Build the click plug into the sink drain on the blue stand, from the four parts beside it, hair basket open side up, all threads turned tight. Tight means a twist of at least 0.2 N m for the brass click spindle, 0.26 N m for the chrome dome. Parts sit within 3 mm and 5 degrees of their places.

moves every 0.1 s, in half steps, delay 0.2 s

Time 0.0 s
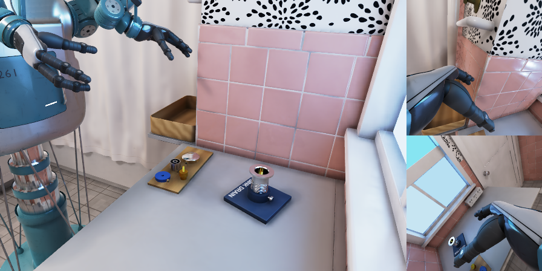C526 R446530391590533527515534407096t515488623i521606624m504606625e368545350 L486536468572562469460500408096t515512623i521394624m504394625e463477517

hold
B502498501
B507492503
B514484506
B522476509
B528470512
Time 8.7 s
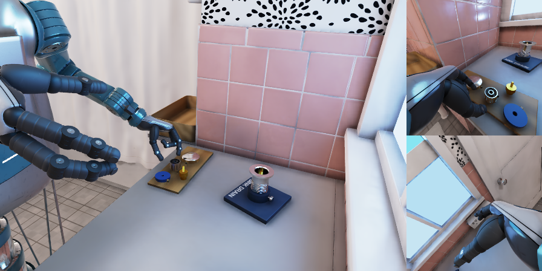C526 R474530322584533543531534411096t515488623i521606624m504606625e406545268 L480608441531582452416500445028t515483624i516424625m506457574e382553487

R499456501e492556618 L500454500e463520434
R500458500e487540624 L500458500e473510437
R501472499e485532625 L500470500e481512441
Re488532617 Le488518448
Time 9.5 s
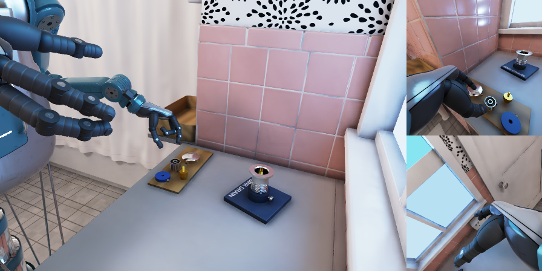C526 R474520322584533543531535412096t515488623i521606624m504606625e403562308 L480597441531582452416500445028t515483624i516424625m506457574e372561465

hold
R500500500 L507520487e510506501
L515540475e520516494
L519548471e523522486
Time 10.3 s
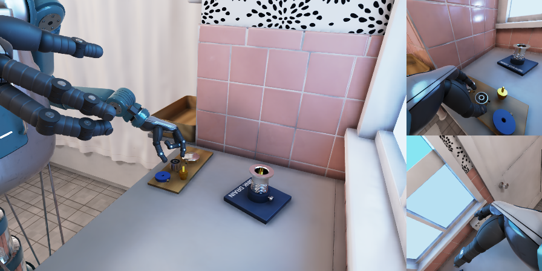C526 R474519322584533543531534411096t515488623i521606624m504606625e403563308 L484608435531582452416500445028t515483624i516424625m506457574e377565464

Le504504496
hold
hold
hold
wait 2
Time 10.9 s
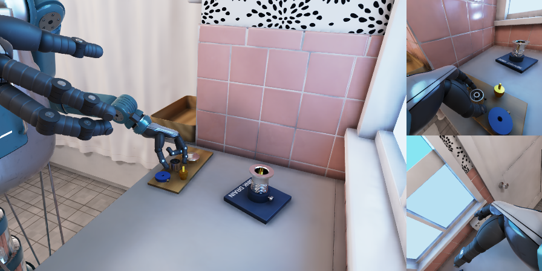C526 R474519322584533543531534411096t515488623i521606624m504606625e403563308 L485611433531582452416500445028t515483624i516424625m506457574e378567462

hold
Lt500494500i499504501
hold
Lt500494500i500504500
Lt500495500i500506500
Lt500496500i500507500
Lt500496500
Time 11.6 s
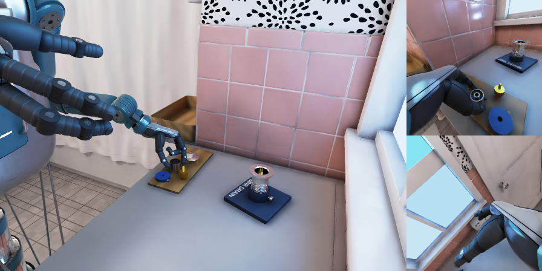C526 R474519322584533543531534411096t515488623i521606624m504606625e403563308 L485611433531582452416500445021t515478624i515427626m506457574e378566462

Lt500500499i500502500
Lt500496499i501505499
Lt500491498i501509498m500500497
Lt501488498i501511497
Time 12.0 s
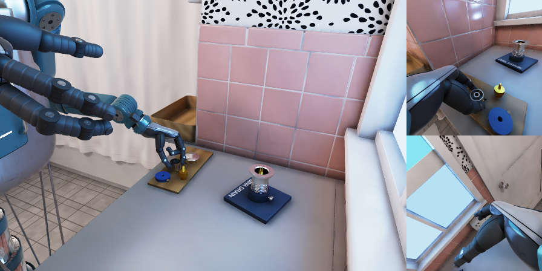C526 R474519322584533543531534411096t515488623i521606624m504606625e403563308 L485611433531582452416500445016t515475625i515431626m506457574e378566462

L500494503m500500497
L499484501t501489498i501511497m500500497
L508470494m500500497
L523458486500502500500m500500497
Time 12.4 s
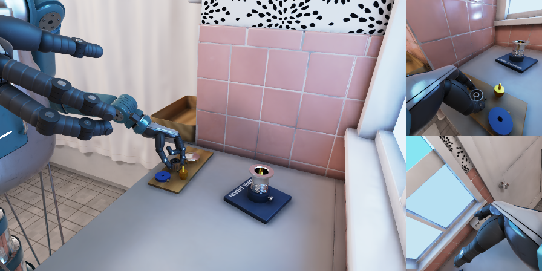C526 R474519322584533543531534411096t515488623i521606624m504606625e403563308 L485610433531582452416500445014t515474624i515433626m506457571e378566462

L547450473500504500500m500500497
L570450459500506500500
L584452450500508500500m500500497e610528498
L588454448500508500500e619520495
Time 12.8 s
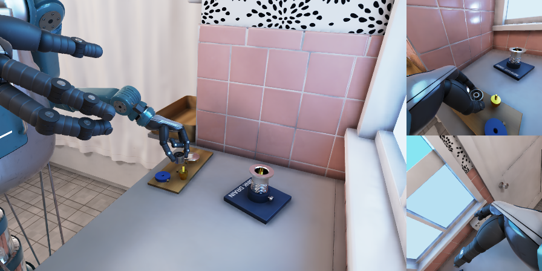C526 R474519322584533543531534411096t515488623i521606624m504606625e403563308 L490602430531582452416500446015t515474624i515433625m506456568e384568463

L588454448500508500500m500500497
L587454447500508500500
L590458447500510500500
L591464445500510500500t501488497m500499499
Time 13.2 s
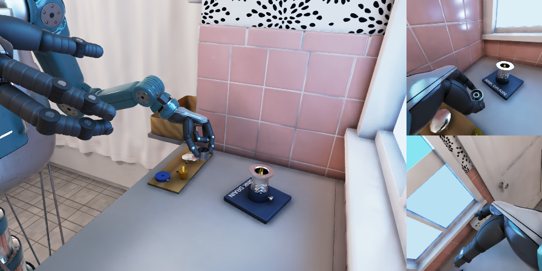C526 R474519322584533542531534411096t515488623i521606624m504606625e403563308 L508593419528582450413500451015t515474624i515433625m506456565e408573462

L591476445500508500500
L591490445499506499500
L583500451499504499500
L566506460500504497500
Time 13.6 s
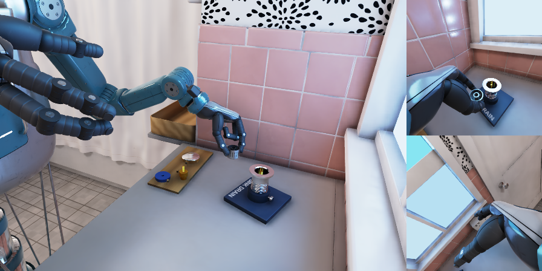C526 R474519322584533542531534411096t515488623i521606624m504606625e403563308 L527585408524582448410500457015t515474624i515433625m506456563e432572454

L543506474
L518504487
L503502497500500500500
hold
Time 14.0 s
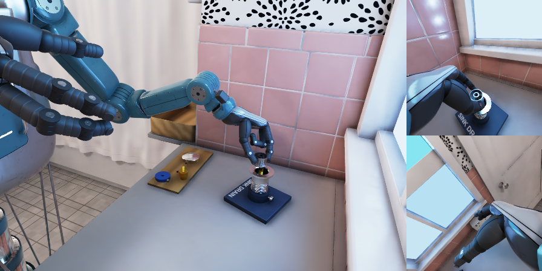C526 R474520322584533542531534411096t515488623i521606624m504606625e403563308 L541586400523582448408500460015t515474624i515433625m506456563e444569445

hold
L500506497
L500510497
L500516497
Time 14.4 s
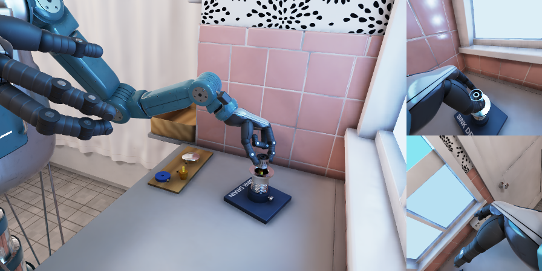C526 R474519322584533543531534411096t515488623i521606624m504606625e403563308 L542586399523582448408500460015t515474624i515433625m506456563e444569445

L500518500
L500518500
L500516500
hold
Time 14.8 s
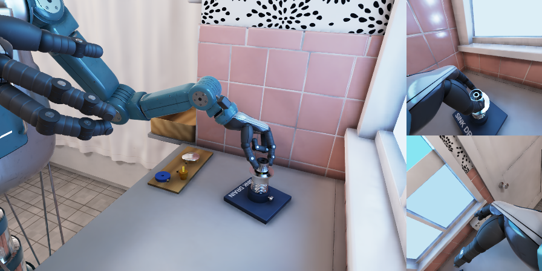C526 R474519322584533543531534411096t515488623i521606624m504606625e403563308 L542589399523582448408500460015t515474624i515433625m506456563e444570444

hold
L500502500
hold
hold
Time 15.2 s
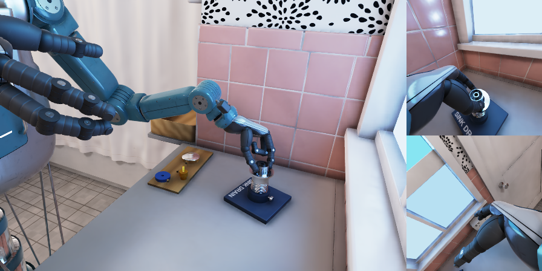C526 R474519322584533543531534411096t515488623i521606624m504606625e403563308 L542591399523582448408500460015t515474624i515433625m506456563e443570444

Lt500495499i501506499
Lt499500500i500501500
Lt500501500i500499500
L499500501t500502500i500498500
L496488507t500502500i500498500
L495474514t500503500i500497500
L494460519t500507500i500493500m500501504e505490524
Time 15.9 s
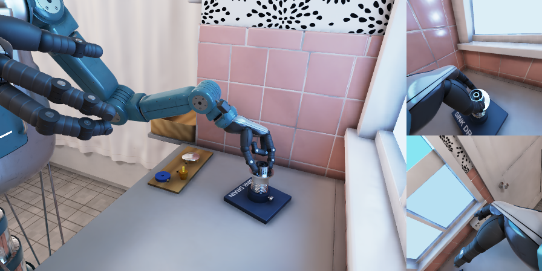C526 R474519322584533543531534411096t515488623i521606624m504606625e403563308 L542591399523582448408500460017t515475624i515431626m506456563e443570444

L492456520t500506500m500502507
L491458519m500502507
L492464517m500500506
L495478512m500499505
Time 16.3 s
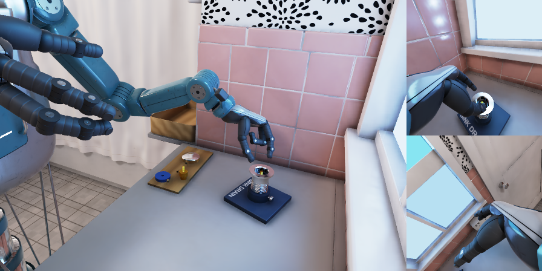C526 R474519322584533543531534411096t515488623i521606624m504606625e403563308 L540584402523582448408500460025t515481624i515425626m506457566e444568448

L499492504
hold
hold
Lm500500501
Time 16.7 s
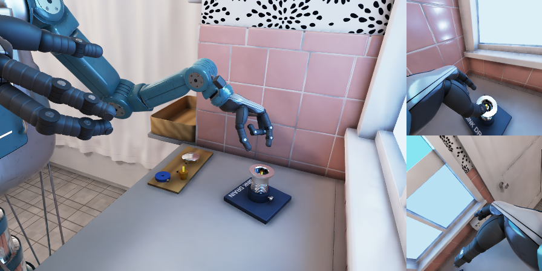C526 R474519322584533543531534411096t515488623i521606624m504606625e403563308 L539579405523582448408500460028t515483624i515423626m506457573e444568450

hold
hold
L501502499
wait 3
Lt500501500i501499500
Lt500507501i502492501m499499511
Lt500517501i504482501m498487534
Lt500525500i507475499m499456548
